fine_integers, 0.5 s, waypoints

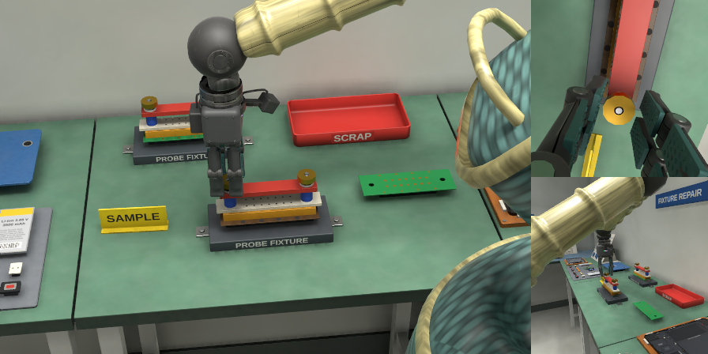R 710 -43 113, 0 0 -100, -80 60 0, 37. Camera -243 524 963, 66 -44 -61, -57 -82 -3
70962,-4267,11299,14118,-28025,-7,3700

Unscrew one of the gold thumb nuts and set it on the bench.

70949,-4240,11367,-2557,-31252,64,3703
